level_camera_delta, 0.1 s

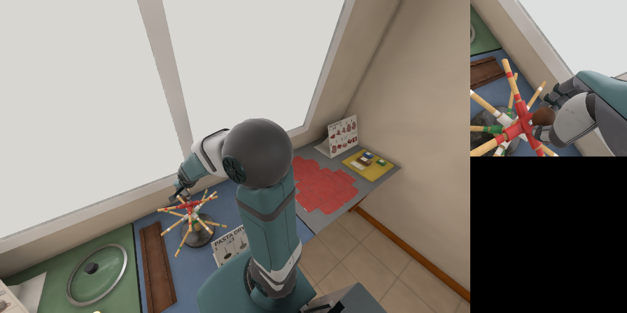R -220 613 403, 10 99 -10, -70 14 70, 26, tips 15 26 124, 24 66 125, 6 67 125. Base. Camera 966, 0 67 74, 100 0 0

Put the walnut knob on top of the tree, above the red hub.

R499500498500500500486t502523493i498487496m500489496 B500500500
